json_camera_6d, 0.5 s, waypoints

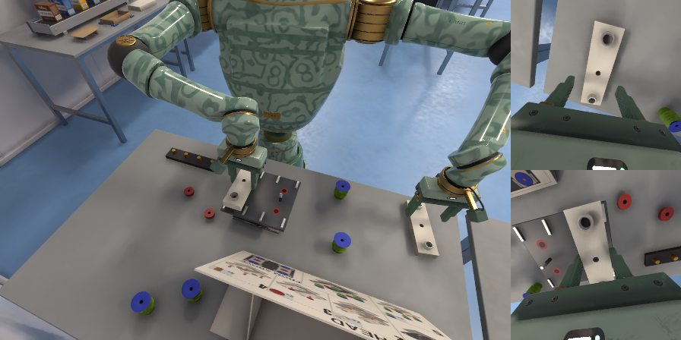R -31 29 691, 1 66 75, -93 -27 24, 47. L 449 115 678, 3 65 76, -98 -13 15, 76. Base. Camera 655, -3 -65 -76
{"right": {"position": [-0.031, 0.029, 0.691], "rotation": [-0.361, 0.703, -0.613, -0.932, -0.268, 0.242], "gripper": 0.047}, "left": {"position": [0.449, 0.115, 0.678], "rotation": [-0.197, 0.746, -0.637, -0.980, -0.131, 0.150], "gripper": 0.076}, "base": [0.000, 0.000, 0.000]}

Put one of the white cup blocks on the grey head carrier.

{"right": {"position": [-0.030, 0.036, 0.701], "rotation": [-0.361, 0.702, -0.613, -0.932, -0.267, 0.243], "gripper": 0.031}, "left": {"position": [0.449, 0.116, 0.678], "rotation": [-0.197, 0.745, -0.637, -0.980, -0.131, 0.150], "gripper": 0.076}, "base": [0.000, 0.000, 0.001]}
